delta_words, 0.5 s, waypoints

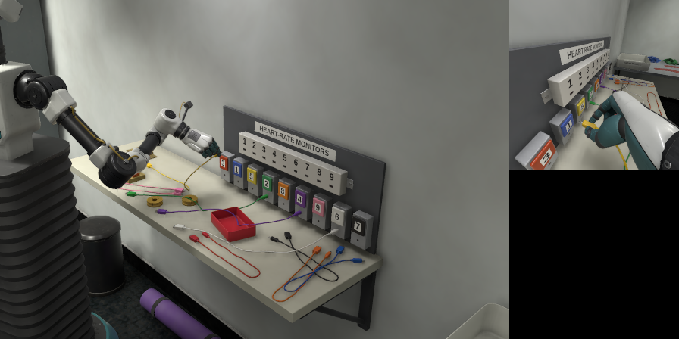R -137 783 1907, 48 80 36, 73 -14 -67, 1, tips 17 35 124, 17 56 125, 7 45 63, -10 43 55, -22 42 51. Base. Camera 1829, 0 41 91, 100 -1 0

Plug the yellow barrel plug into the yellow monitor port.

R right 60 down 93 near 55 tipnear 3 cw 5 tipleft 6 close 1t501519493i503480492m500500500r500501500l500500500 B500500500
